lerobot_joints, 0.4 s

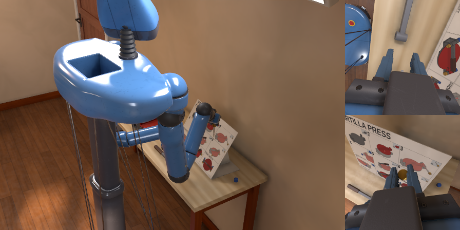R joints -24 7 130 2 -91 -2, 518 -13 311, 63 32 -70, 45 -89 0, 21. L joints -32 -17 120 -18 -97 118, 346 128 90, 25 20 -95, 97 -4 25, 38. Torso joints 816. Base. Camera -676 -1255 1375, 51 69 -51, 81 -59 1
{"right_j1.pos": -23.8, "right_j2.pos": 6.7, "right_j3.pos": 129.7, "right_j4.pos": 2.3, "right_j5.pos": -91.2, "right_j6.pos": -2.2, "right_grip.pos": 22, "left_j1.pos": -32.1, "left_j2.pos": -16.8, "left_j3.pos": 120.5, "left_j4.pos": -17.7, "left_j5.pos": -96.9, "left_j6.pos": 118.4, "left_grip.pos": 40, "t1.pos": 816.3, "forward.pos": 0.0, "left.pos": 0.0, "turn_left.pos": 0.0}

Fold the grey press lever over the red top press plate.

{"right_j1.pos": -23.9, "right_j2.pos": 6.6, "right_j3.pos": 129.9, "right_j4.pos": 2.2, "right_j5.pos": -91.3, "right_j6.pos": -2.1, "right_grip.pos": 0, "left_j1.pos": -17.7, "left_j2.pos": -11.0, "left_j3.pos": 113.6, "left_j4.pos": -21.1, "left_j5.pos": -105.3, "left_j6.pos": 96.6, "left_grip.pos": 40, "t1.pos": 816.3, "forward.pos": 0.0, "left.pos": -0.2, "turn_left.pos": 0.0}
